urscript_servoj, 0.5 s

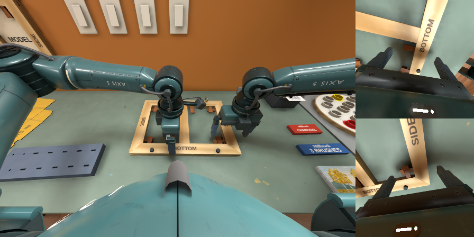R joints 119 48 -124 124 -81 70 70, 370 -192 857, 1 0 -100, -1 -100 0, 110. L joints 97 20 -95 114 -85 84 2, 350 17 868, 0 -1 -100, -100 1 0, 110. Torso joints 291. Base. Head 0 47. Camera 109 0 1218, 68 0 -73, 0 -100 0
servoj([2.0747, 0.8443, -2.1580, 2.1727, -1.4114, 1.2251, 1.2185]) # right
rq_move(1) # right
servoj([1.6982, 0.3566, -1.6651, 1.9878, -1.4806, 1.4655, 0.0361]) # left
rq_move(0) # left
set_torso([0.291])
set_base([0.000, 0.000, 0.0000])
set_head([0.0001, 0.8218])

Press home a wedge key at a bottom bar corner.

servoj([2.0744, 0.8430, -2.1572, 2.1730, -1.4110, 1.2253, 1.2203]) # right
servoj([1.6846, 0.3552, -1.6740, 1.9884, -1.4867, 1.4581, 0.0368]) # left
